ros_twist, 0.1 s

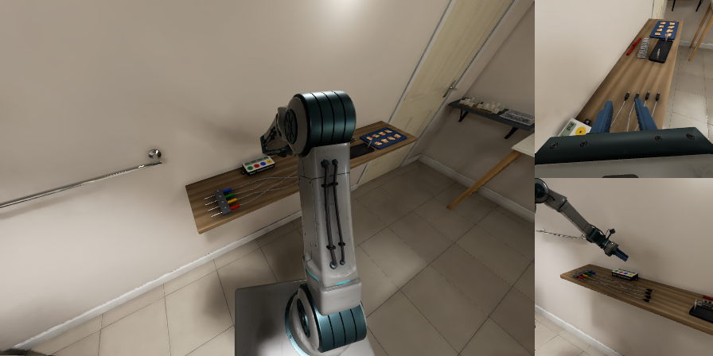R 682 -72 198, 61 -57 -55, -68 -73 -1, 36. Base. Camera 5 140 685, 71 -9 -70, -13 -99 0

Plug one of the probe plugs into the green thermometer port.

twist: {linear: {x: 0.142, y: -0.095, z: -0.186}, angular: {x: 0.38, y: 0.25, z: -0.66}}
gripper: {position: 0.028}
cmd_vel: {linear: {x: 0.000, y: 0.000}, angular: {z: 0.00}}
